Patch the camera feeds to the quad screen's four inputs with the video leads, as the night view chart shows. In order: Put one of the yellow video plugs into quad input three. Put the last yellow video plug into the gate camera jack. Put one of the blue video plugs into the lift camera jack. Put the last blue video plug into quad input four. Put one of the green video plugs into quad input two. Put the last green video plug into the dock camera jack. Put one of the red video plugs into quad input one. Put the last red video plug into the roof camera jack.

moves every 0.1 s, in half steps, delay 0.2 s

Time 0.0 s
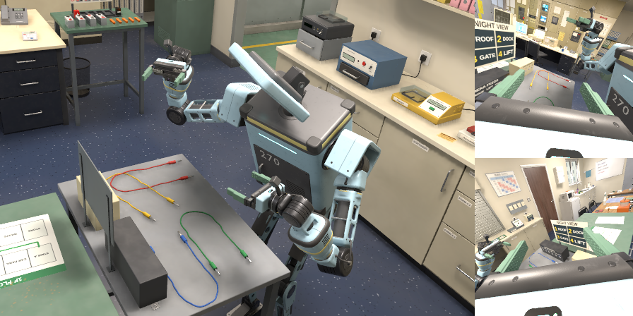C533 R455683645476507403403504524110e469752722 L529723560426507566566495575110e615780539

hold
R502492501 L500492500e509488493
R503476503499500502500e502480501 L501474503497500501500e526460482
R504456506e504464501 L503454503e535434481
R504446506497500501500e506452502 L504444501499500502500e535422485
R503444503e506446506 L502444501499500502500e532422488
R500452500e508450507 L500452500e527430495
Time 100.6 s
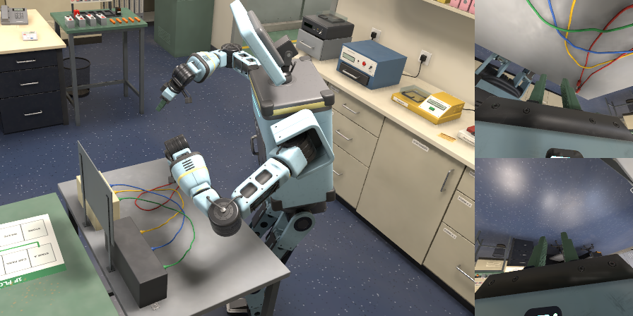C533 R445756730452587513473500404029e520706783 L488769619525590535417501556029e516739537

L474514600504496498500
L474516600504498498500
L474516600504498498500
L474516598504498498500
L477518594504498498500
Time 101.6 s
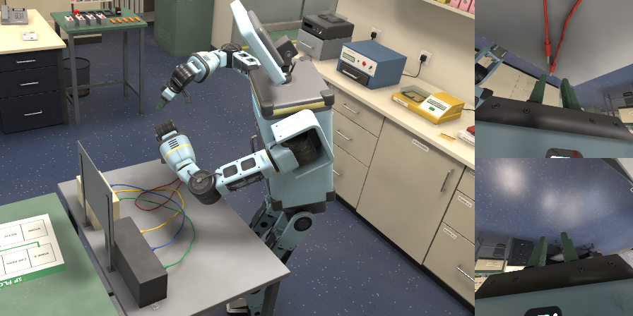C533 R445756730452587513473500404029e520706783 L478781667527586542415500553029e503745578

hold
hold
hold
hold
L511512507
L522526517500498500500
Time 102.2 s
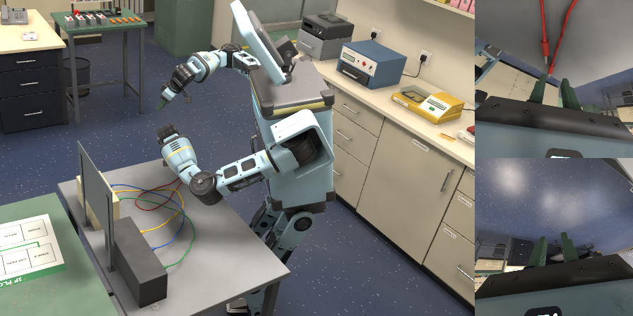C533 R445756730452587513473500404029e520706783 L479783669526586543415500552029e504747579

L523538523
L519542524
L516540522
L512534518
L507528509
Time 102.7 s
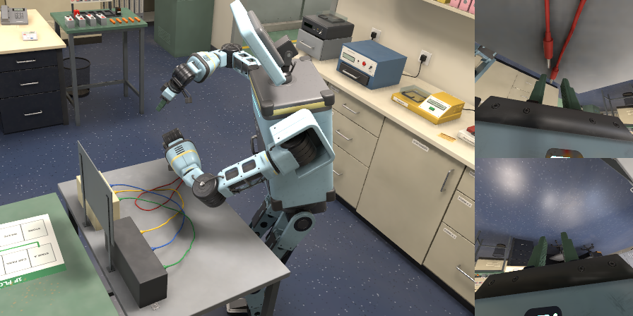C533 R445756730452587513473500404029e520706783 L484793674526586544414500552029e507751582

L502520502
L496510498
L496506496
hold
L496508496
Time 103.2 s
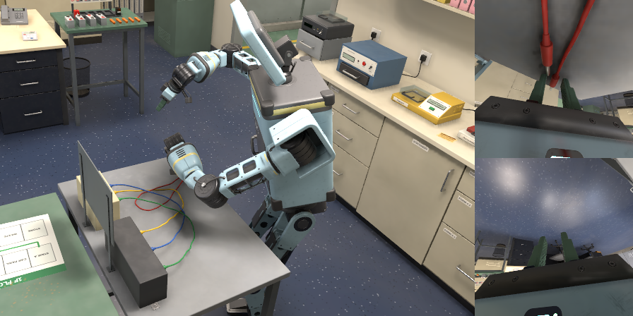C533 R445756730452587513473500404029e520706783 L485797675526586544414500552029e508753583

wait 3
L496502496
L498498496
L498500496
L498504498
L498504500500500500500
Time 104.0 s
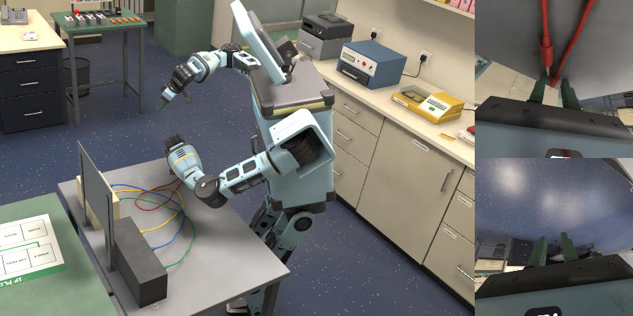C533 R444756730452587513473500404029e520706783 L485797675526586544414500551029e508753583

hold
hold
L500504500500500500470
hold
hold
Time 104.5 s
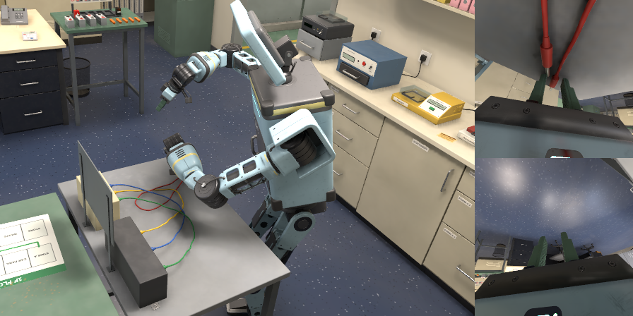C533 R445756730452587513473500404029e520706783 L485797675527586544414500552024e508753583

hold
L498502500
L498488500
L498472498500496502500
L495464493500490500500e490486483
L490468485500482500500
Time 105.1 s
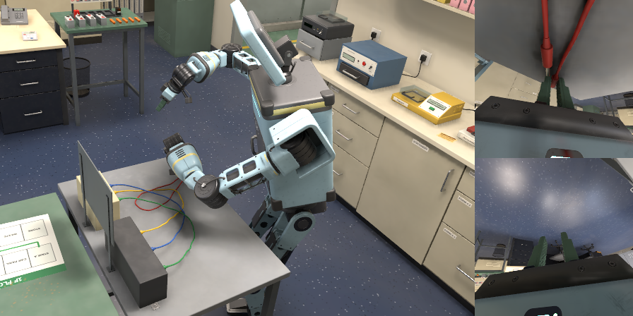C533 R445756730452587513473500404029e520706783 L485795675526586544414500551013e508752582

L485480476500474500500
L481488470500466498500
L480494467500462498500
L478494467500462500500
L478494465500462500500
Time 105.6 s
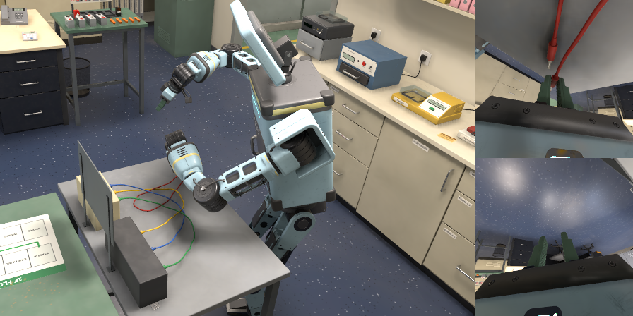C533 R445756730452587513473500404029e520706783 L481789669515586549404500529013e509752573

L478494465500462500500
L478496465500462500500
L478496465500464500500
L478496465500462500500
L478496463500462500500
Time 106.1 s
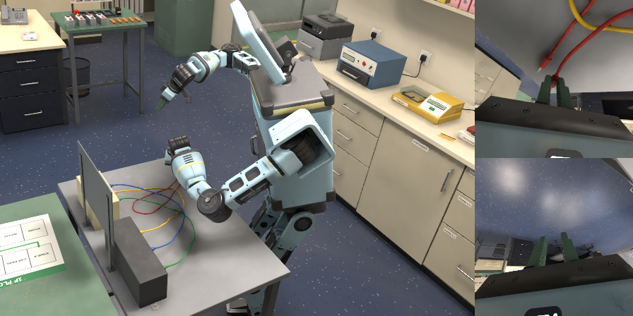C533 R445756730452587513473500404029e520706783 L475788659497586551400500493013e513755563

L480494463500462500500
L478494463500462500500
L478496463500462500500
L478496463500462500500
L480494463500462500500
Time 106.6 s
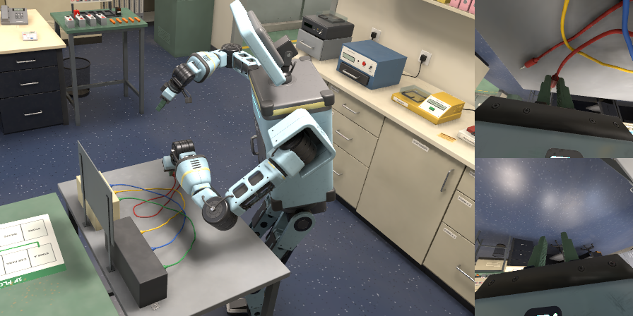C533 R445756730452587513473500404029e520706783 L469786650479586547409500458013e518757557

L480496461500462500500
L478494461500462500500
L480496461498462500500
L480496461498462500500
L480494461500462500500
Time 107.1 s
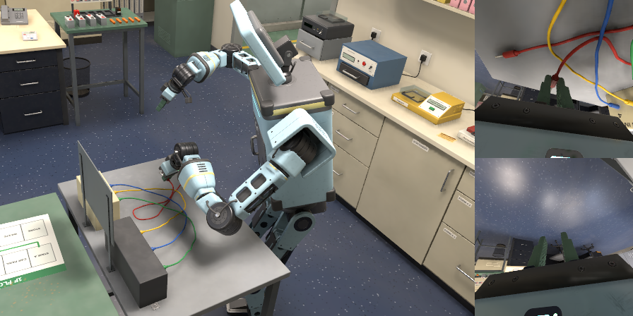C533 R445756730452587513473500404029e520706783 L463785639463586536431500428013e521759555

L480494461500462500500
L482496462500462500500
L482496462500462502500
L482494462500462502500
L483494460500462500500
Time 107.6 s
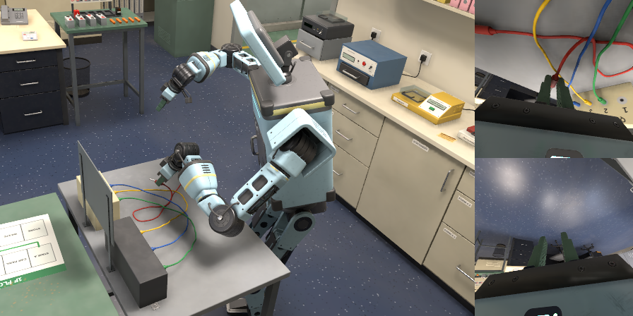C533 R445756730452587513473500404029e520706783 L458783628453586520461500408013e523761555

L483496460500462500500
L483496460498462500500e495496505
L483494460498462500500e493496505
L483494460500462500500e493498509
L484498462500462500500
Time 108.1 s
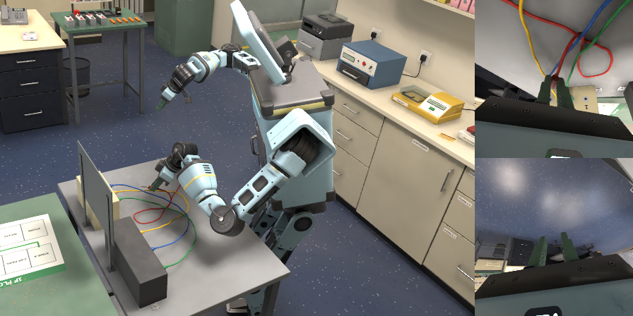C533 R445756730452587513473500404029e520706783 L453782617448585501497500400013e522761557

L482496462500462500500
L480498463500462500500
L476504465500464500500
L473510469500464500500
L475514475500468500500
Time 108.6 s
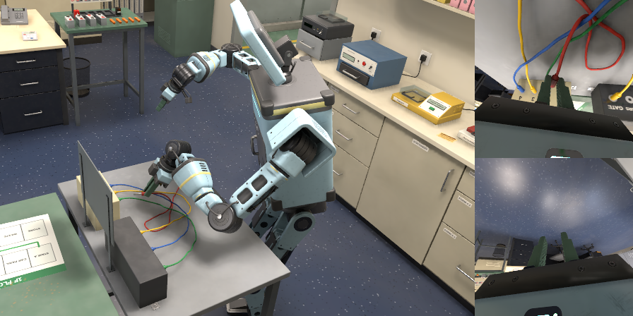C533 R445756730452587513473500404029e520706783 L448781607451586483533500406013e520761561

L478512481498474500500
L487506490
L496502498500496502500
hold
hold
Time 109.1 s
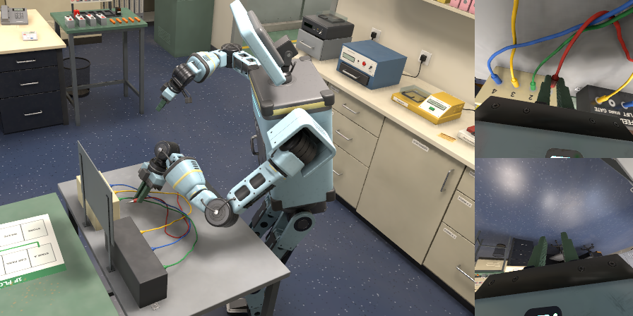C533 R444756730452587513473500404029e520706783 L442784602456585472553499415013e518761565

hold
L491506493
L484512486
L478512483
L476508483
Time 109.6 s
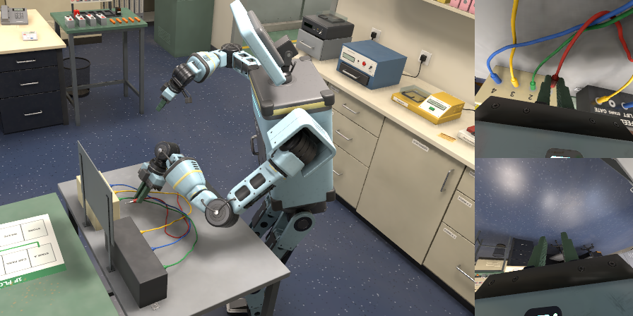C533 R445756730452587513473500404029e520706783 L441785601456585472553500415013e518761564

L476502485
L478500485
L481500488
L485500490
L491498493
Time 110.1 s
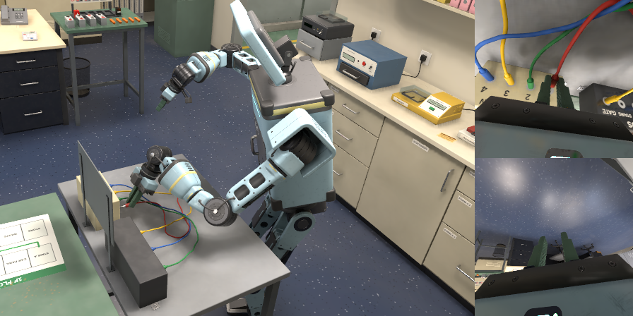C533 R445756730452587513473500404029e520706783 L435786597456585472553500415013e516759564

hold
hold
L493500495
L487500490
L483500488
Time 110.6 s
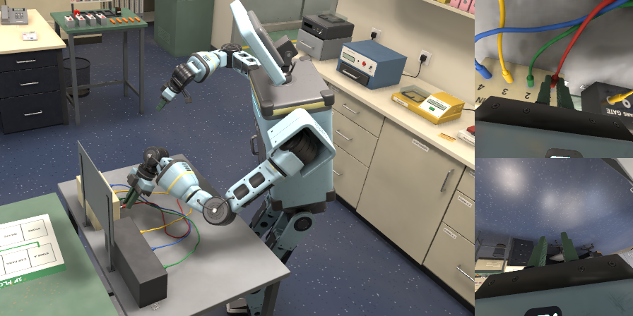C533 R445756730452587513473500404029e520706783 L433786596456585472553500415013e516758564

L482500486e491488493
L480500486
L476500483
L476500483
L480500486
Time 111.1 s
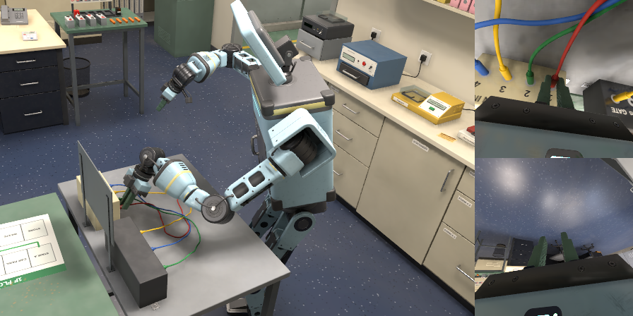C533 R445756730452587513473500404029e520706783 L429786593456586473553500415013e514756564

L480500484
hold
hold
L491500491
L500500498
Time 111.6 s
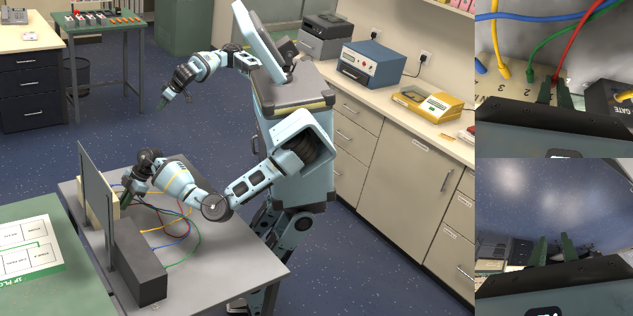C533 R445756730452586513473500404029e520706783 L429786593457586473553500415013e513755564

L502500498
hold
L502498498
hold
hold
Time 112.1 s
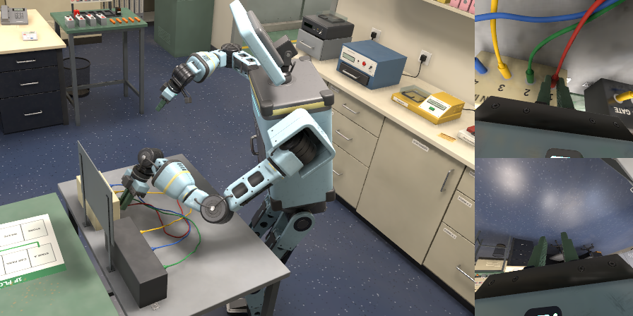C533 R444756730452587513473500404029e520706783 L429786593456585473553500415013e514756563

L502498498500498502513
hold
L502500500498500500500
hold
L504492504500500500500
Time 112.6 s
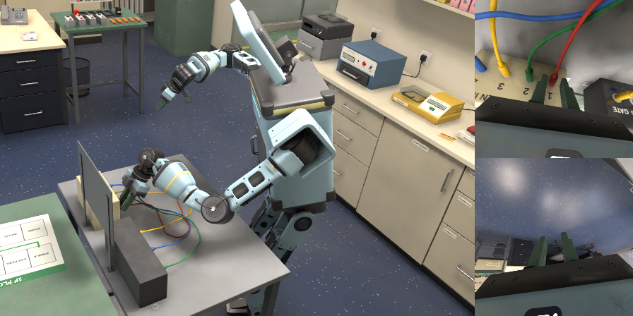C533 R445756730452587513473500404029e520706783 L429786593455585472553500415026e514756563

L511474507
L517460512500502500500
L522452517500504500500
L524458519500510500500
L526470521500518500500
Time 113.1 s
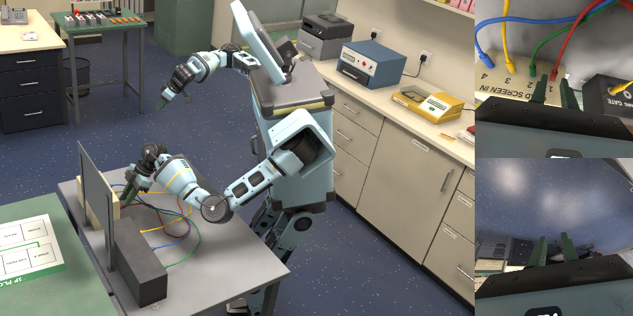C533 R445756730452587513473500404029e520706783 L433778595455585473552500414026e514755563

L525486523500526498500
L525496527500534498500
L525500529500536500500e515504474
L525502527500536500500
L525500529500538500500
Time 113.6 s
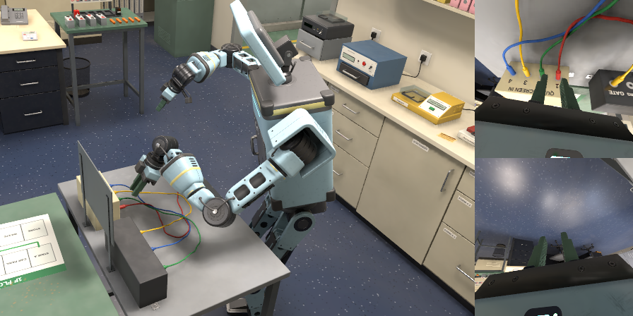C533 R445756730452587513473500404029e520706783 L440774602450585485528500404026e517756558

L527502529500538500500
L527502529500536500500
L527502527500536498500
L529500528500538498503
L529500528500538500500
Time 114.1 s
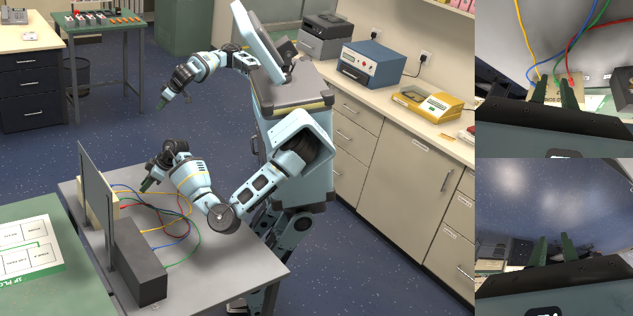C533 R445756730452587513473500404029e520706783 L447775610448586504493500400026e521757553

L527502529500536500500
L527502527500536498500
L529500530500538498500
L531502528500536500500
L531502528500536500500
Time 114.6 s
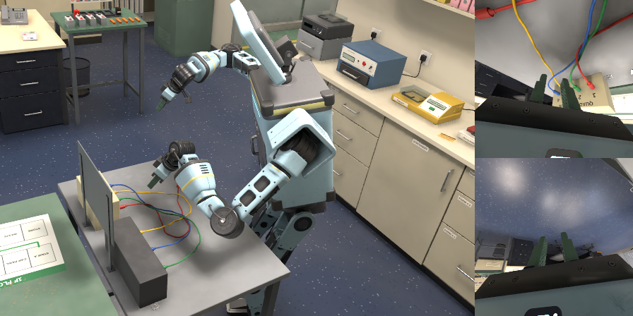C533 R445756730452587513473500404029e520706783 L455775618454586521458500409029e523757548

L529502528500538500500
L529500528500538500500
L529500528500536500500
L531500526500536498500
L531502526500536498500e493488493
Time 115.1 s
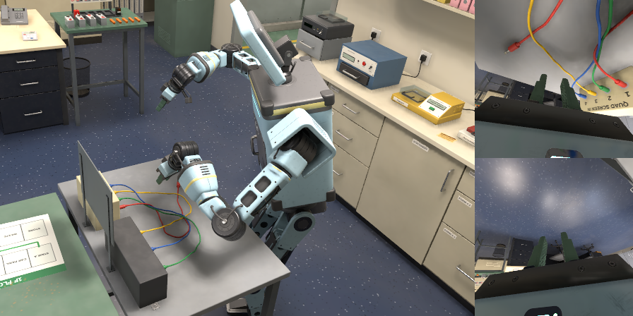C533 R445756730452587513473500404029e520706783 L464775626464586536429500430029e524756546

L531502526500536500500
L531502526500538500500
L529502528500538500500
L527506527498536500500
L523514525498536500500
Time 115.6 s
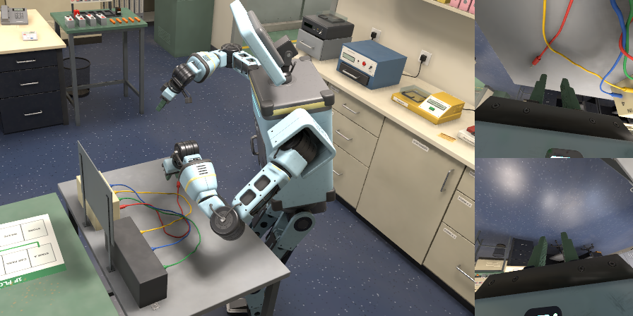C533 R445756730452587513473500404029e520706783 L472776633479586546409500459029e522754545

L515524524500536500500
L507530523500534500500
L504530519500528500500
L503520512500520500500
hold
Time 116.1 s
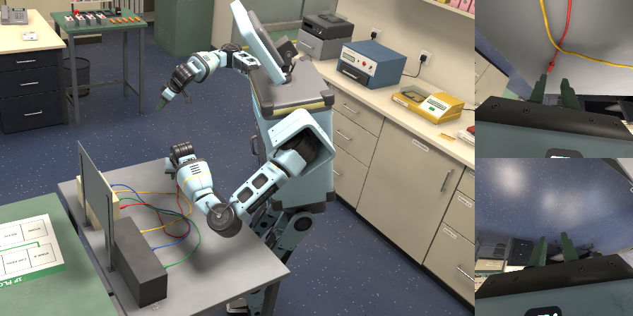C533 R445756730452587513473500404029e520706783 L476782639495587550401500490029e520754549

L500502502
L500500500
hold
hold
hold
L501518508500502500500
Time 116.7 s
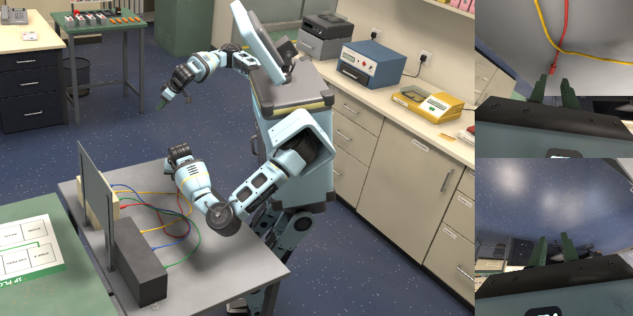C533 R445756730452587513473500404029e520706783 L476783640497587550400500494029e519754549

L502536518500504500500
L503546525500504500500
L501544524500504500500
L499538522
L500530518500502500500
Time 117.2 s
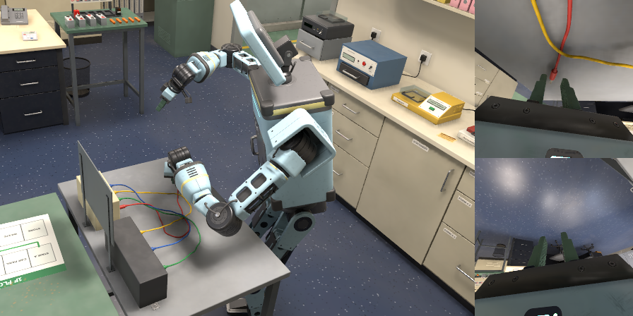C533 R445756730452587513473500404029e520706783 L477792644498587550400500497029e520757553

L501524512
L501518510
L501510506
hold
hold
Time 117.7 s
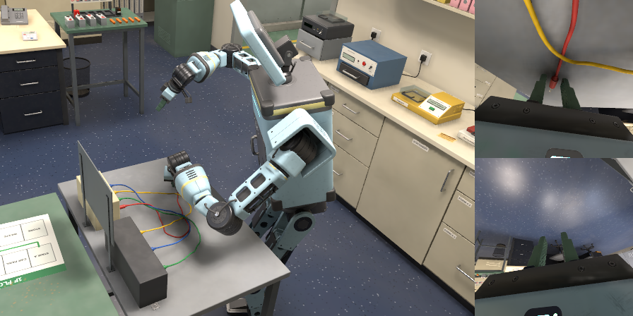C533 R445756730452587513473500404029e520706783 L477797647499586550400500498029e520759556

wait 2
L500506504
L500504504500500500471
hold
L500502504
hold
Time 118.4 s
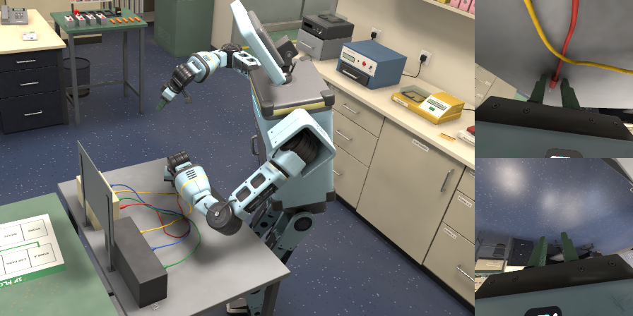C533 R445756730452587513473500404029e520706783 L477797648499587550400500498015e520759556

L500500500
L500488498500498500500
L500472496500496500500
L500464486500492500500
L501466472500484500500
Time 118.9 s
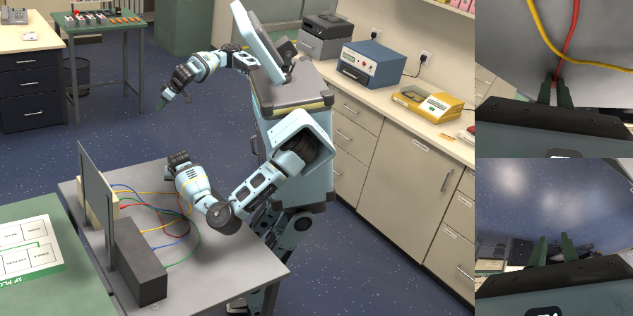C533 R445756730452587513473500404029e520706783 L477795648498587550400500497012e520759556

L503476454500476500500
L505488440500470500500
L506492434500466500500
L506492434500464500500
L506494434500464500500
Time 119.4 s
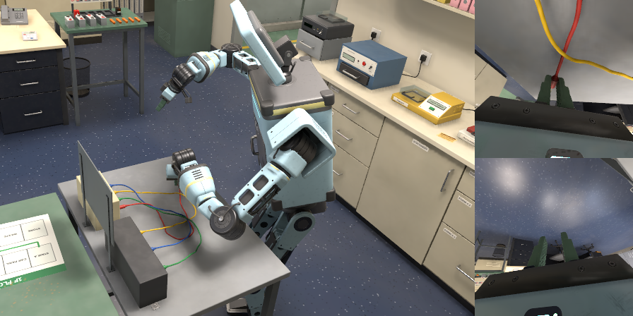C533 R445756730452587513473500404029e520706783 L477789636488587549403500476012e527758545

L506494432500464500500
L506494432500464500500
L506494432500464500500
L506494432500464500500
L506494432500464500500
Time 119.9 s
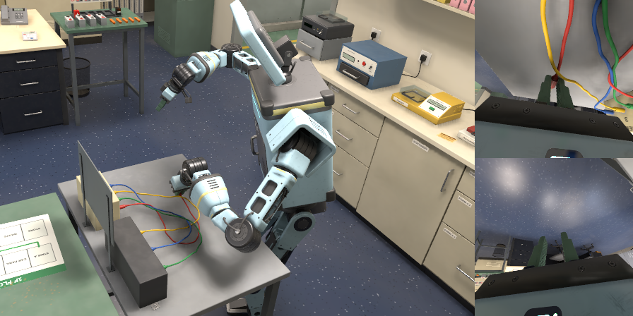C533 R445756730452587513473500404029e520706783 L479787618472586542417500444012e539757532

L506494432500464500500
L508494432500464500500
L508494430500464500500
L506494430500464500500
L506494430500464500500
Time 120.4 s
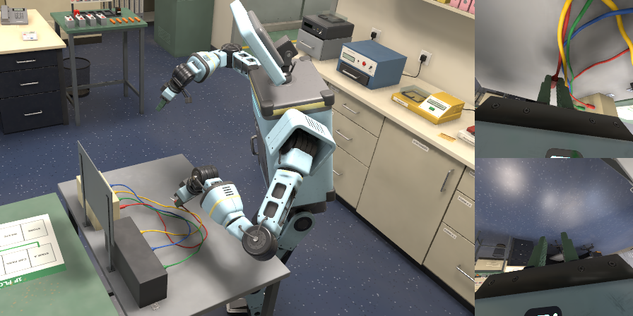C533 R445756730452587513473500404029e520706783 L481785599459586530441500419012e551753522

L508494430500464500500
L508494430498464500500
L508494430498464500500
L508494430500464502500
L510494431500464502500
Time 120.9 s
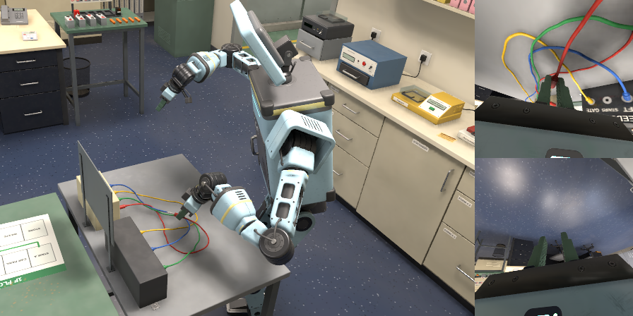C533 R445756730452587513473500404029e520706783 L483783580451586514472500404012e562747515

L510494431500464500500
L508492430500466500500
L508492430500464500500
L510494433500464500500e520462480
L508496434500464500500
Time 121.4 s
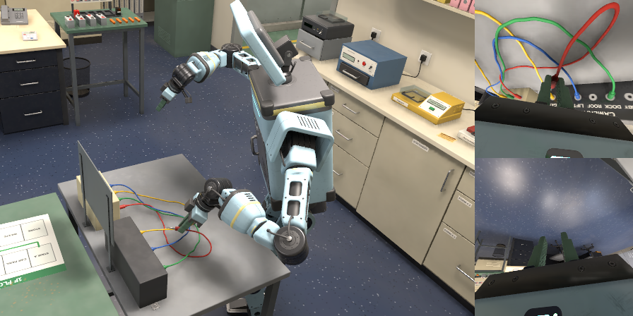C533 R445756730452587513473500404029e520706783 L485781560449586497506500400012e570738509

L501498438500464500500
L492504449500464500500
L481510457498466500500
L477514471498470500500
L478512479500476502500
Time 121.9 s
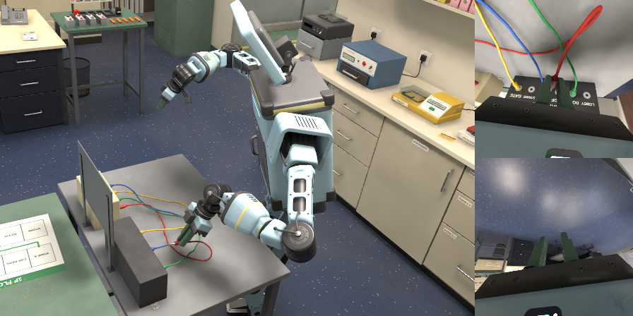C533 R445756730452587513473500404029e520706783 L485781544453586480540500408012e571736508

L487506490500486502500
L496502498
hold
hold
hold
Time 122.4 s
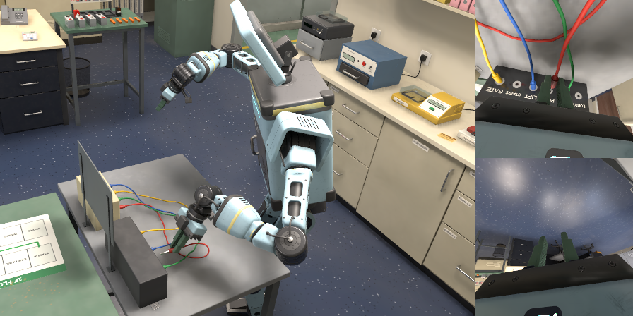C533 R445756730452587513473500404029e520706783 L481784541456585472553500415012e568741511

L493508495502500498500
L483516488502500496500
L478516485502500496500
L478512485
L478508485
L478502485500500500500
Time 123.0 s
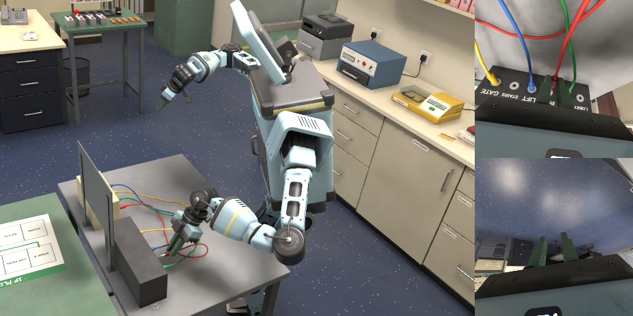C533 R445756730452587513473500404029e520706783 L478786538458587474553500415012e566743512

L479500487
L483500490
hold
hold
hold
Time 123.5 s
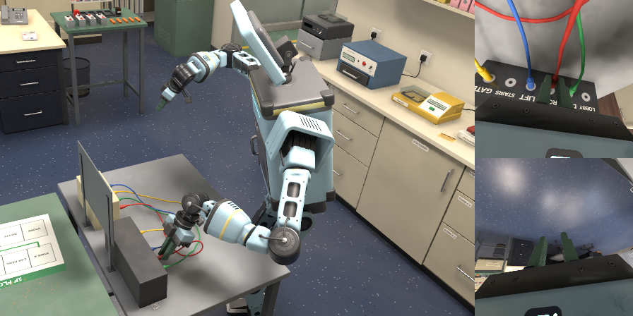C533 R445756730452587513473500404029e520706783 L472787535458587474553500415012e563744513

L493498495
L483500488
L476500483
L474500481
L472500479
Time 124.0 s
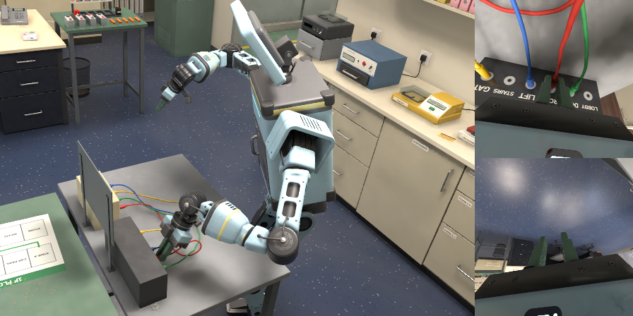C533 R445756730452587513473500404029e520706783 L470787534459588474553500415012e562745513

L470500478
L480500486
L482500486
hold
hold
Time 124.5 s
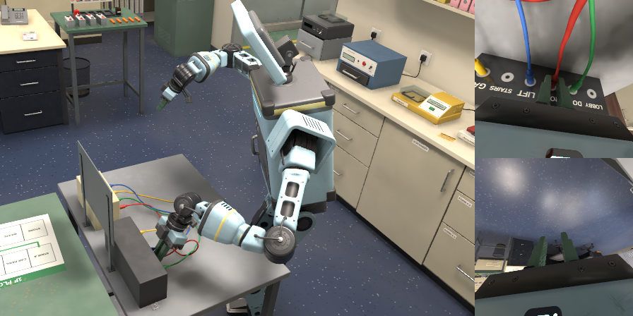C533 R445756730452587513473500404029e520706783 L468787532460588475553500415012e560745514

L493500493
L500500498
L502500500
hold
hold
L502500500500500500514
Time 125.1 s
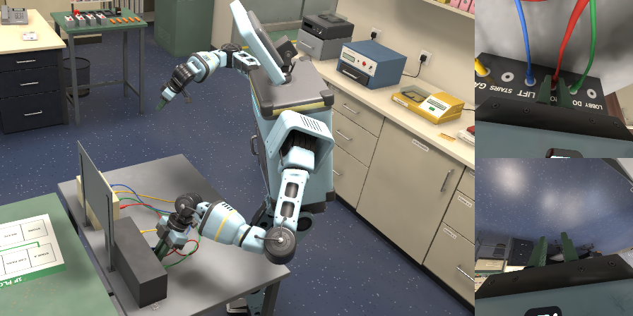C533 R444756730452587513473500404029e520706783 L468787532458587474553500415012e561745514

hold
hold
L500500500
L504492502
L509480505
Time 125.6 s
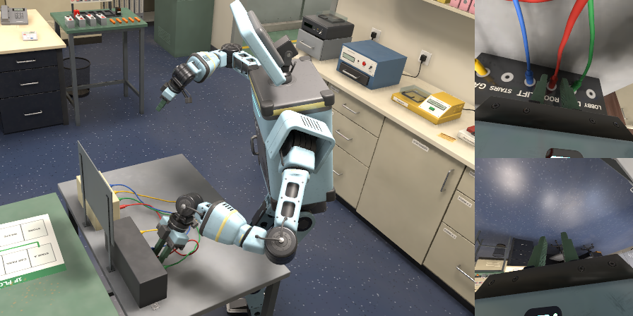C533 R445756730452587513473500404029e520706783 L468787532458587474553500415026e561745514

L517466510
L527456511
L537450508500500500504
L546448503
L555450498500500500507e538438468
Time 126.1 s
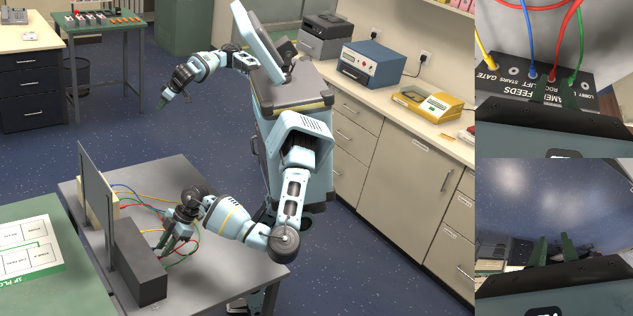C533 R444756730452587513473500404029e520706783 L474777534458587474553500415026e564740510

L561450495e544418465
L557454495500500500510e544412469
L545466497e533416478
L532472498500500500500e522402482
L530472498500500500503
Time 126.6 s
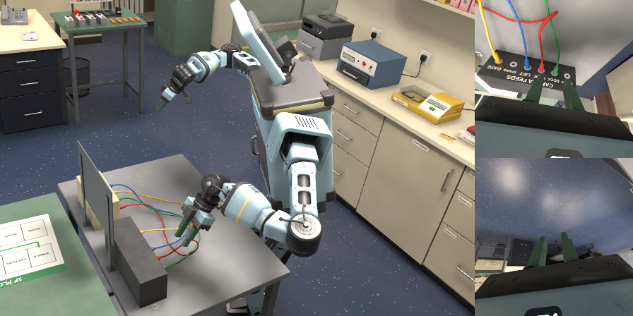C533 R445756730452587513473500404029e520706783 L489765533458587474553500415037e575719502

L534472498500502500500e512332501
L536472500e510334515
L529476497
hold
hold
